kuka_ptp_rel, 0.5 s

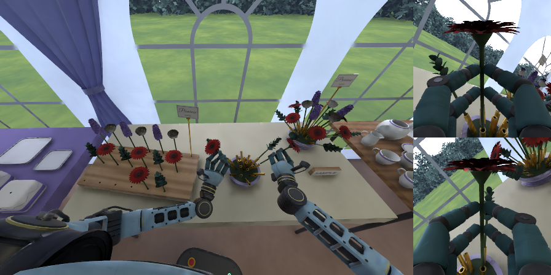R joints 15 46 -50 111 138 49 33, 570 -204 186, 99 0 -16, -9 -83 -55, 2, tips 19 -10 131, 19 9 131, -19 9 131, -19 -9 132. L joints 12 24 -65 94 85 60 55, 500 50 182, 96 -12 26, -24 -84 49, 2, tips 19 9 131, 19 -9 131, -19 -9 131, -19 10 131. Torso joints 740. Base. Camera 131 19 681, 67 17 -72, 24 -97 0

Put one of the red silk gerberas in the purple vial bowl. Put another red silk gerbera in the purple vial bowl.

R: PTP_REL {A1 -0.60, A2 -2.24, A3 -0.84, A4 -1.95, A5 -2.76, A6 0.04, A7 1.03}
R: GRIP(0.0)
L: PTP_REL {A1 0.38, A2 -2.24, A3 -0.57, A4 -3.61, A5 -0.87, A6 0.39, A7 1.51}
L: GRIP(0.0)
